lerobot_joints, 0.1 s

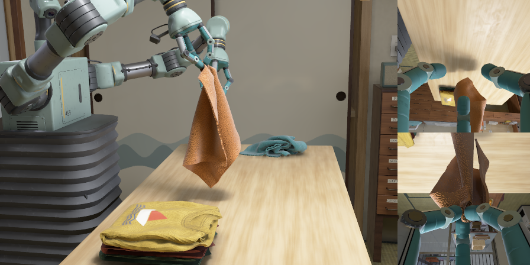R joints 123 29 -87 88 -124 119 139, 559 -146 1215, 42 0 -91, 45 87 21, 4, tips 0 -11 144, 8 5 143, -9 4 143. L joints 94 44 -64 84 -117 128 37, 529 222 1099, 0 -42 -91, 82 52 -24, 50, tips 0 33 146, 29 -17 147, -28 -16 147. Torso joints 323. Base. Camera 803 -1415 1290, -20 96 -20, 98 19 -3
{"right_j1.pos": 122.8, "right_j2.pos": 29.5, "right_j3.pos": -87.0, "right_j4.pos": 88.4, "right_j5.pos": -123.9, "right_j6.pos": 119.2, "right_j7.pos": 138.8, "right_grip.pos": 3, "right_thumb_x.pos": 0.0, "right_thumb_y.pos": -10.7, "right_thumb_z.pos": 143.5, "right_index_x.pos": 8.1, "right_index_y.pos": 4.7, "right_index_z.pos": 143.4, "right_middle_x.pos": -9.3, "right_middle_y.pos": 3.8, "right_middle_z.pos": 142.7, "left_j1.pos": 94.2, "left_j2.pos": 44.4, "left_j3.pos": -63.8, "left_j4.pos": 83.8, "left_j5.pos": -116.5, "left_j6.pos": 127.6, "left_j7.pos": 36.6, "left_grip.pos": 35, "left_thumb_x.pos": 0.0, "left_thumb_y.pos": 33.4, "left_thumb_z.pos": 146.5, "left_index_x.pos": 29.0, "left_index_y.pos": -16.7, "left_index_z.pos": 146.7, "left_middle_x.pos": -28.2, "left_middle_y.pos": -16.3, "left_middle_z.pos": 146.7, "t1.pos": 322.6, "forward.pos": 0.0, "left.pos": 0.0, "turn_left.pos": 0.0}

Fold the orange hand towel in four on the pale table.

{"right_j1.pos": 122.8, "right_j2.pos": 29.5, "right_j3.pos": -87.0, "right_j4.pos": 88.4, "right_j5.pos": -123.9, "right_j6.pos": 119.2, "right_j7.pos": 138.8, "right_grip.pos": 5, "right_thumb_x.pos": 0.0, "right_thumb_y.pos": 5.1, "right_thumb_z.pos": 134.2, "right_index_x.pos": -13.2, "right_index_y.pos": -7.3, "right_index_z.pos": 127.1, "right_middle_x.pos": 12.6, "right_middle_y.pos": -7.0, "right_middle_z.pos": 127.6, "left_j1.pos": 94.2, "left_j2.pos": 44.4, "left_j3.pos": -63.8, "left_j4.pos": 83.8, "left_j5.pos": -116.5, "left_j6.pos": 127.6, "left_j7.pos": 36.6, "left_grip.pos": 36, "left_thumb_x.pos": 0.0, "left_thumb_y.pos": 33.6, "left_thumb_z.pos": 146.5, "left_index_x.pos": 28.5, "left_index_y.pos": -17.3, "left_index_z.pos": 146.7, "left_middle_x.pos": -28.0, "left_middle_y.pos": -16.3, "left_middle_z.pos": 146.8, "t1.pos": 322.6, "forward.pos": 0.0, "left.pos": -0.1, "turn_left.pos": 0.0}
